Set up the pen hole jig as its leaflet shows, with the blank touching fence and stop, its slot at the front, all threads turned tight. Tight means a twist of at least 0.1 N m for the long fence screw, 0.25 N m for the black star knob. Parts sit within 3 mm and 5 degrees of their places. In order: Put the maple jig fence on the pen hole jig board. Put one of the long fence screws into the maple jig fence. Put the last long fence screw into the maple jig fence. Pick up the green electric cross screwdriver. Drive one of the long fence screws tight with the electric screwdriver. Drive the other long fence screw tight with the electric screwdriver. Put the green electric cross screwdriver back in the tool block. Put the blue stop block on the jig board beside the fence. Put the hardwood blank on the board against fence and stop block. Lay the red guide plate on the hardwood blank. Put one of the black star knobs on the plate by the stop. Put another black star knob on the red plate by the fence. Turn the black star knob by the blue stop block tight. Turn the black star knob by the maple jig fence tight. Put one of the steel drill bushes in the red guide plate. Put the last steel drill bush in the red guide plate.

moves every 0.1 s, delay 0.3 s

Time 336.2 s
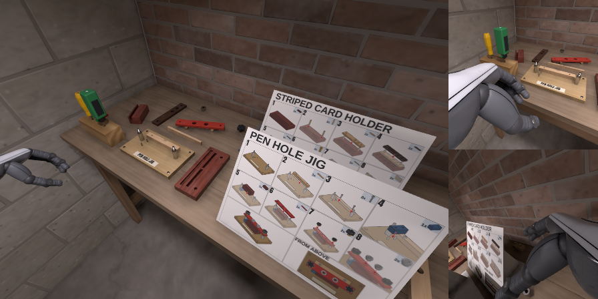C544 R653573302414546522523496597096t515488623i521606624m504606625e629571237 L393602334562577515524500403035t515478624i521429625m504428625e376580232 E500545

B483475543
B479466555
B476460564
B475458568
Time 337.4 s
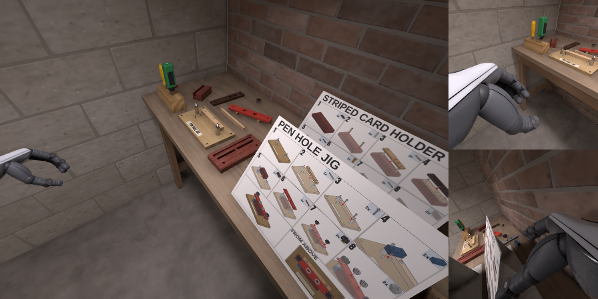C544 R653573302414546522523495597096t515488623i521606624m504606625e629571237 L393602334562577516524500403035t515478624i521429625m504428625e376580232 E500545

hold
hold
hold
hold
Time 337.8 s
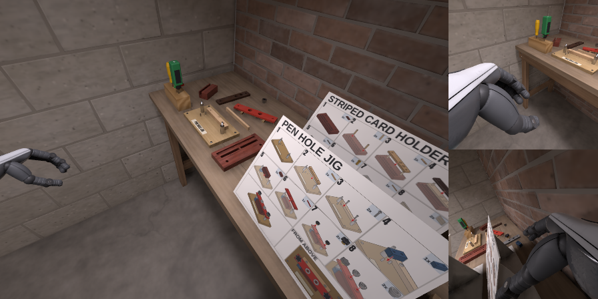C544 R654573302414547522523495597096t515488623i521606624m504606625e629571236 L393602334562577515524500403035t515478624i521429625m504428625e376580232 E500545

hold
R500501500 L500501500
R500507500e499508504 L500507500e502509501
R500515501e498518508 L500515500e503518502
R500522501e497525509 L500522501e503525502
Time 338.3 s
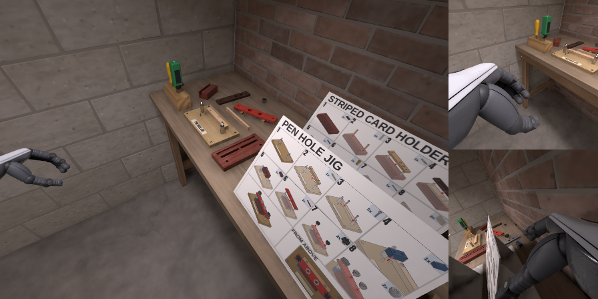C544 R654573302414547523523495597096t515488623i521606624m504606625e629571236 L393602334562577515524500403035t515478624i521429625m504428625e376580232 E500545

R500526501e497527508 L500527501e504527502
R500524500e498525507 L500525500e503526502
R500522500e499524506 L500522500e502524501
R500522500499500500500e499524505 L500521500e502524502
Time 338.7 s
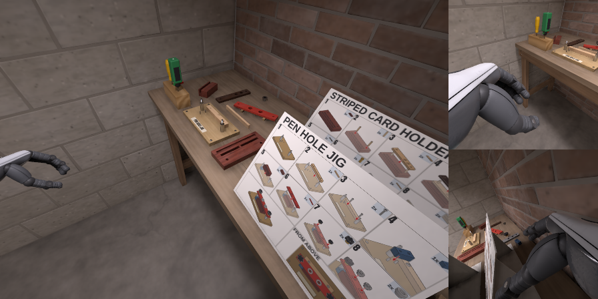C544 R654574301414547523523495597096t515488623i521606624m504606625e628572237 L393603332562577515524500403035t515478624i521429625m504428625e377581231 E500545

R500522500e499524506 L500522500499500500500e502524502
R500520500e499523506 L500521500e501523501
R500520500e499523505 L500519500e502523501
R500518500e499523505 L500517500e502523501
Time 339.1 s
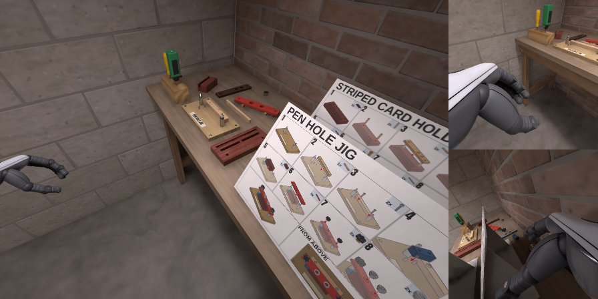C544 R654575298414547522523496597096t515488623i521606624m504606625e627574237 L393604330562577515524500403035t515478624i521429625m504428625e378583229 E500545

R500512499501500500500e500520506 L500512500501500500500e501521501
Re500512505 Le501512500
L500500499
L500499499
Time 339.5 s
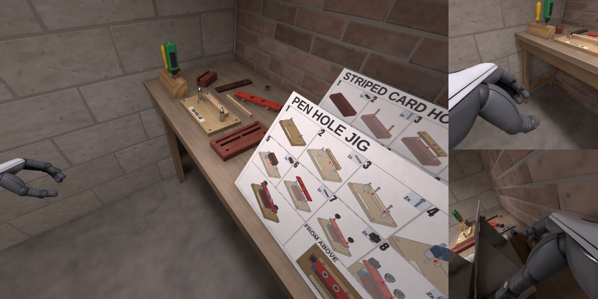C544 R654575295414547522523496597096t515488623i521606624m504606625e627575236 L393604326562577515524499403035t515478624i521429625m504428625e379584226 E500545

hold
hold
hold
R500500500m500498500
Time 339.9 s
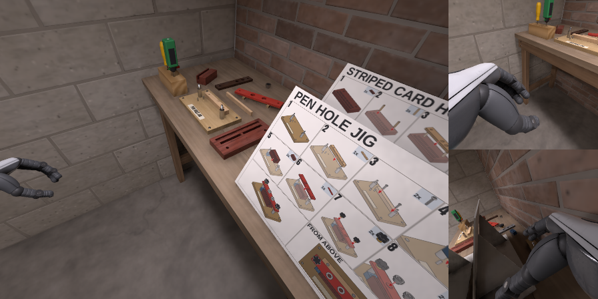C544 R654573293414547523523495597096t515488623i521606624m504606625e627575237 L393601325562577516524500403035t515478624i521429625m504428625e379584225 E500545

Ri498500500m500481499
Ri496500500m500456485
Ri495500500m501445462
Rm502459456
Ri498500500m502482469
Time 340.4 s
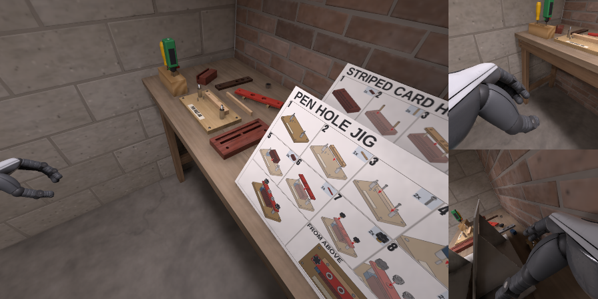C544 R654573293414547523523495597096t515488623i520606624m504594625e627575236 L393602325562577515524500403035t515478624i521429625m504428625e379584225 E500545

Rm501496487
Rm500499494
Rm500500495
Re501499496
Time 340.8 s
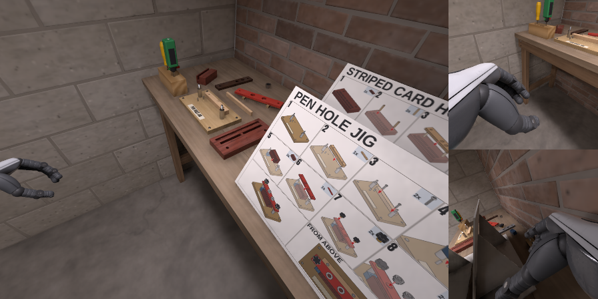C544 R654573293414547523523495597071t515488623i516605624m506544580e627575236 L393602325562577515524500403035t515478624i521429625m504428625e379584225 E500545

Re503496489
Re504494484
Re504493483
Re504492484
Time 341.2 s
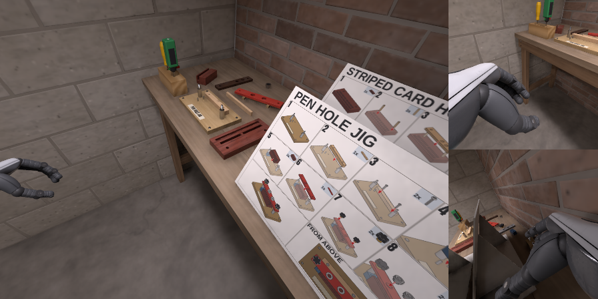C544 R654573293414546523523495597072t515488623i516606624m506544574e627575236 L393602325562577515524500403035t515478624i521429625m504428625e379584225 E500545

Re504490484
hold
hold
hold
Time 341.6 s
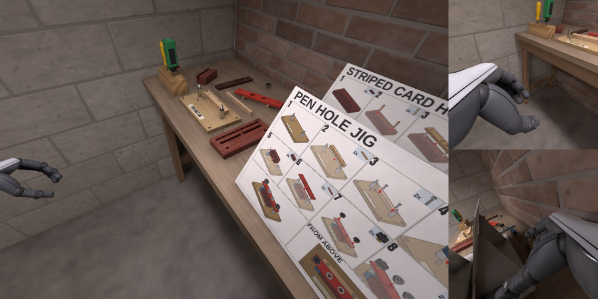C544 R653573293414547522523495597072t515488623i516606624m506544574e629572229 L393602325562577515524500403035t515478624i521429625m504428625e379584225 E500545

R500502503500502500500t500503501i500497501
R499505506500503500500t500509502i500492502
R498508510500506500500t500511501i500489501
R498511514500508500500t500512501i500488500e493513493
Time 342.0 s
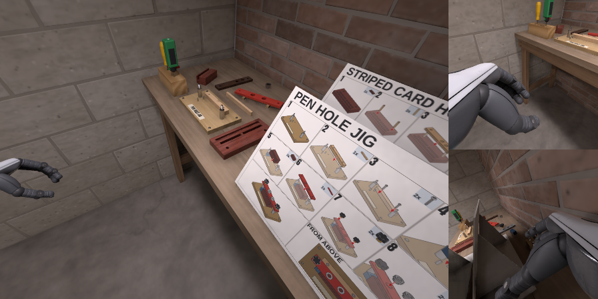C544 R654573293414547523523495597072t515488623i516605624m506544574e629571227 L393602325562577515524500403035t515478624i521429625m504428625e379584225 E500545

R498512515500510500500t500509498i500489494
R498513516500510500500t500509492i500488486
R498513516501510500500t500511485i500488483
R498513516501510500500t500510484i500490488
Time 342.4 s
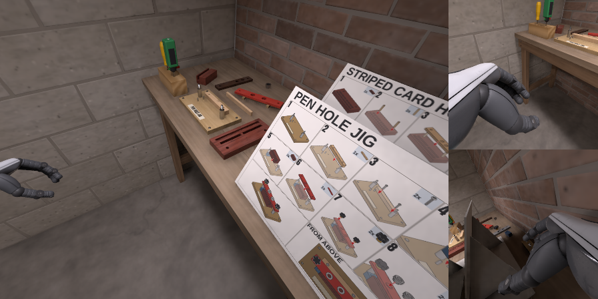C544 R653576297417547529531495595054t515499625i516593625m506544574e627574226 L393602325562577515524500403035t515478624i521429625m504428625e379584225 E500545

R498512516500510500500t501510489i501490495
R498512517500510500500t501512495i501490499
R497512517500510500500t501510498i501495500
R497513516500510500500t501509499i501495500
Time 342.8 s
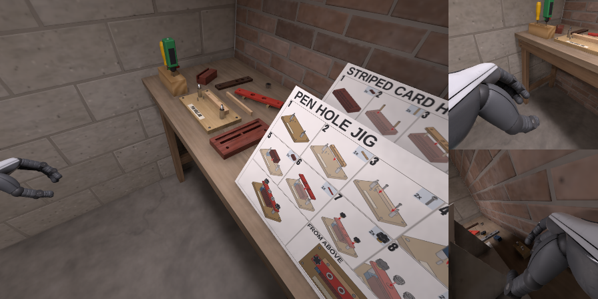C544 R652581305422546541544495590032t516513612i516577608m506544574e624580224 L393601325562577515524500403035t515478624i521429625m504428625e379584225 E500545

R498513516500510500500t500501499i501496499m500500499
R498513516500510500500t500495500i500498500m500500501
R498512516500509500500t500499500i500499500m500500501
R497512516500508500500t500503500
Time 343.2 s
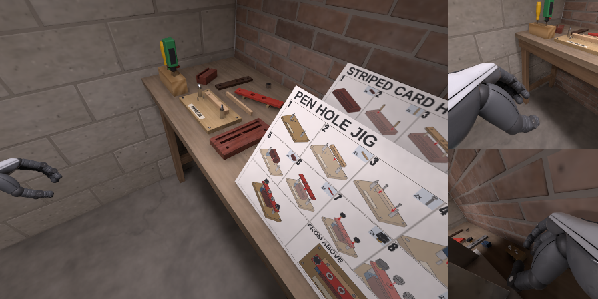C544 R652586312428547552556495582015t517525606i517568608m506544574e620586223 L393602325562577515524500403035t515478624i521429625m504428625e379584225 E500545

R498512515500508500500
R498512515501508499500t500503499i500496499m500500499
R498511514500507499500t501510496i502489495m500500497
R498510513500506500500t500502500i500498500m500500499
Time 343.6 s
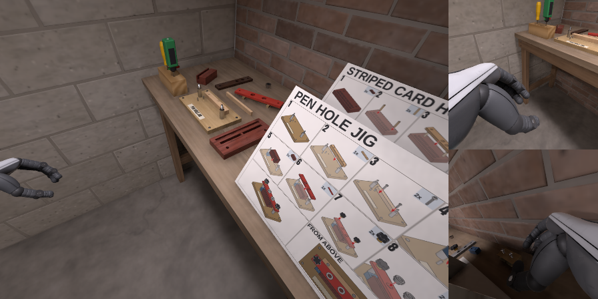C544 R651592319435547560567496575014t517525606i518566607m506544575e616590223 L393602325562577515524500403035t515478624i521429625m504428625e379584225 E500545

R498511512500505500500t500499502i499504502m500500501
R499511512500504500500t500496502
R499509512500504500500
R499509512500503500500
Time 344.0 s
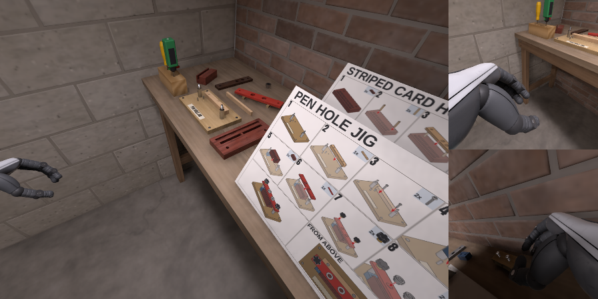C544 R650596325442547567574495567003t518532604i519559605m506544572e613593225 L393602325562577515524500403035t515478624i521429625m504428625e379584225 E500545

R499509511500502500500
R499509510500502500500
R500508509
R500507509
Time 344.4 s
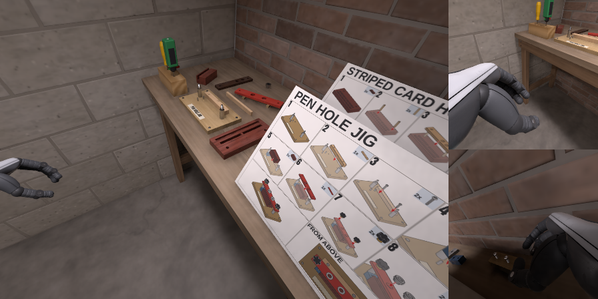C544 R650600331446547570577495563010t517529606i517565608m506543574e612595228 L393602325562577515524500403035t515478624i521429625m504428625e379584225 E500545

R500506507
R500504504
R500502502
hold
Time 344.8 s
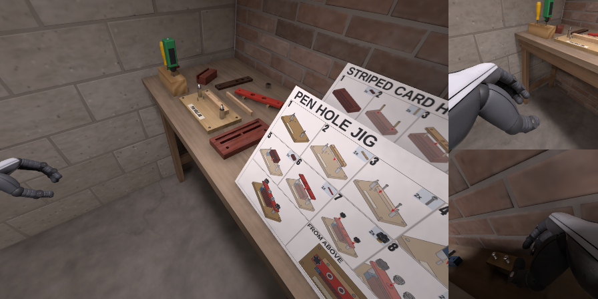C544 R650604335447547571578495562011t518529606i517565608m506543574e611595231 L393602325562577515524500403035t515478624i521429625m504428625e379584225 E500545

R500500500
hold
hold
R499503504500501500500t500501500i500499500
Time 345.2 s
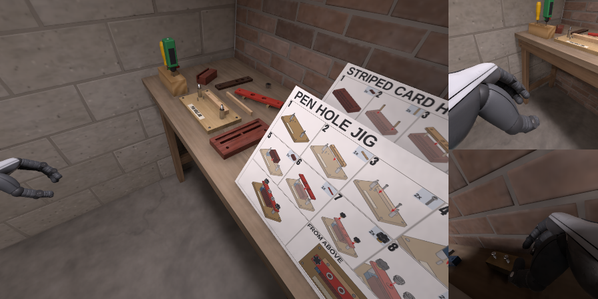C544 R650605336447547571578495562011t518529606i517565608m506543574e611596232 L393602325562577515524500403035t515478624i521429625m504428625e379584225 E500545

R498506509
R496510517
R494513521
R493513522
R492512520
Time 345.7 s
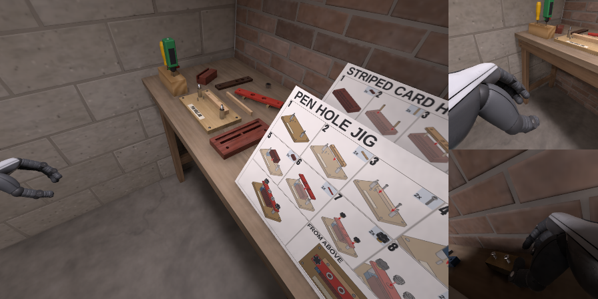C544 R649606339447547571579495561010t518529606i517565608m506543574e610596233 L393602325562577515524500403035t515478624i521429625m504428625e379584225 E500545

R492509516
R493507512t500502500i500497500
R495505507t500504500i501495500
R497503504t500504500i501495500
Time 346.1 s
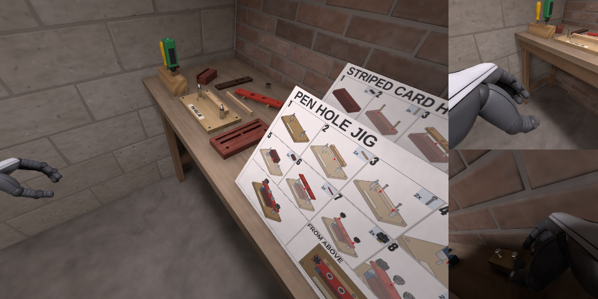C544 R646612348447546571579495561009t518529606i517565608m506543574e608597242 L393602325562577515524500403035t515478624i521429625m504428625e379584225 E500545

R498502502t500503500i501495500
R499502501t500502500i500495500
Rt500502500i500495500
Rt500502500i500495500
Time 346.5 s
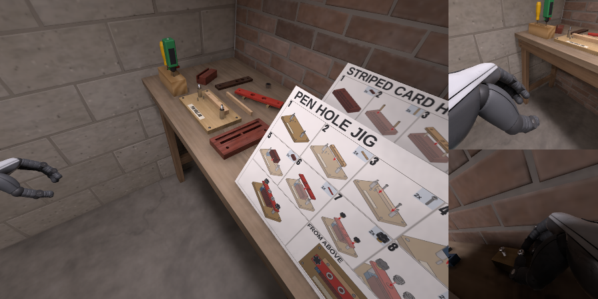C544 R645613350448547571579495561004t518533606i518560608m506543574e608597243 L393602325562577515524500403035t515478624i521429625m504428625e379584225 E500545

Rt500500499i500498498
Rt501503498i501496497m500500497
Ri501496498
Rt500503499m500500497
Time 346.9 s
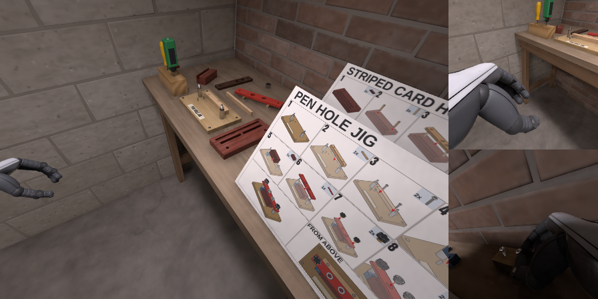C544 R644613350448547571579495561000t518535607i519555609m506543574e608597243 L393602325562577515524500403035t515478624i521429625m504428625e379584225 E500545

Rm500500497
Rt500503499m500500497
Ri500498499m500500497
Rm500500497
